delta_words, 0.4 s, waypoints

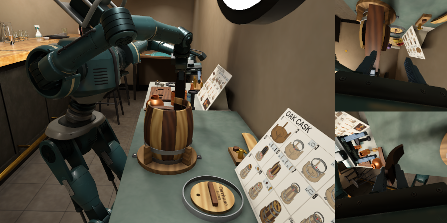R 69 224 1036, 5 81 58, -5 58 -81, 20. L 129 272 1151, -2 41 -91, 99 -9 -7, 66. Base. Camera 531, 1 36 93, 100 -4 0

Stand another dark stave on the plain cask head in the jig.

R left 102 up 2 near 41 tipnear 11 ccw 29 tipright 3 close 19 L up 1 away 1 tipaway 0 B500500500
